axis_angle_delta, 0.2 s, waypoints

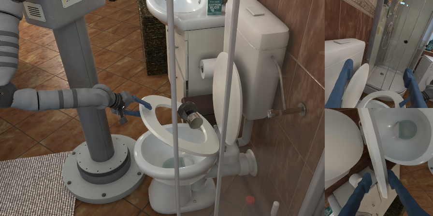R 400 -34 660, 29 69 -66, -53 -45 -71, 36. L 391 323 1063, 81 -58 -8, -58 -81 9, 124. Camera 1066 -864 1507, -44 65 -62, 85 53 -6

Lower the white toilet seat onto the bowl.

right position: -2.0 -1.6 -4.9; rotation: 0.58 -0.82 0.00 2.7; gripper: 3.6
left position: 0.0 0.0 0.0
